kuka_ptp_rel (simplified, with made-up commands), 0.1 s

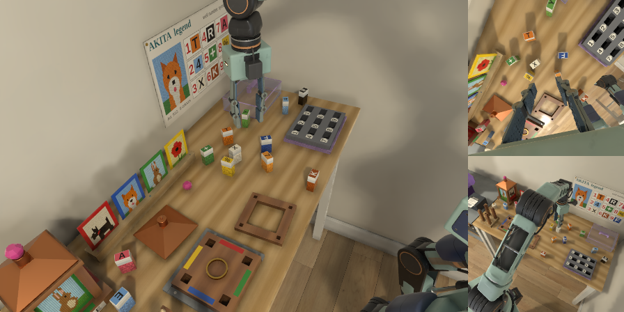R joints -20 44 11 78 -9 59 44, 555 268 182, 0 1 -100, -19 -98 -1, 48. Torso joints 406. Base. Camera 9 619 642, 65 -35 -68, -53 -85 -6

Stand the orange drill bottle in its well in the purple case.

SET_base({forward 26.0, left 0.5, turn_left 0.00})
